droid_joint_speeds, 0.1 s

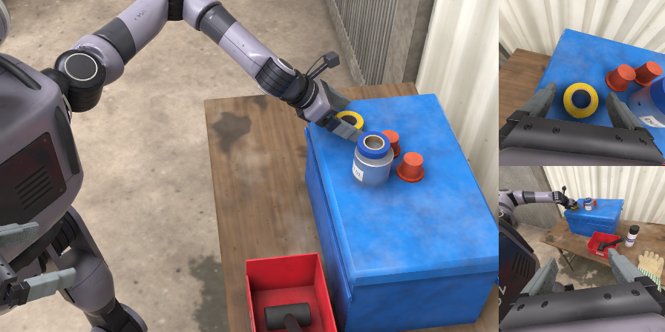R joints 59 34 -26 136 -88 77 11, 315 -44 1178, 17 87 -46, 98 -20 -1, 94. L joints 65 100 -77 109 -140 56 78, 410 640 990, 52 56 -64, 74 -67 2, 94. Torso joints 386. Camera 887 -297 1960, -42 53 -73, 79 62 -1

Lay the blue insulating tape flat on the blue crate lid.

[0.00, -0.01, -0.01, -0.01, -0.01, 0.00, 0.00, 0.00, 0.13, 0.05, 0.35, 0.08, 0.37, 0.27, -0.43, 0.00, 0.000]
